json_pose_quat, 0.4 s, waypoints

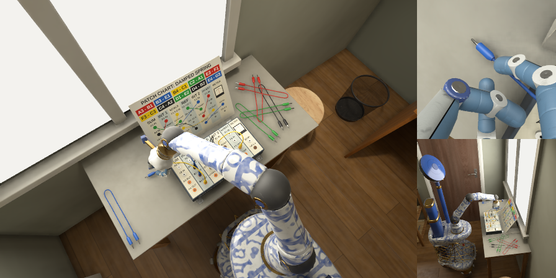R 579 225 60, 11 40 -91, -23 -88 -41, 26, tips 0 28 102, 15 9 146, -15 9 147. Base. Camera 262 207 995, 30 -22 -93, -58 -82 1
{"arm": {"position": [0.579, 0.225, 0.060], "rotation": [0.210, -0.969, 0.126, -0.028], "gripper": 0.026, "thumb": [0.000, 0.028, 0.102], "index": [0.015, 0.009, 0.146], "middle": [-0.015, 0.009, 0.147]}, "base": [0.000, 0.000, 0.000]}

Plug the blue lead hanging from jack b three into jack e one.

{"arm": {"position": [0.586, 0.249, 0.020], "rotation": [0.265, -0.959, 0.101, -0.026], "index": [0.015, 0.009, 0.147]}}
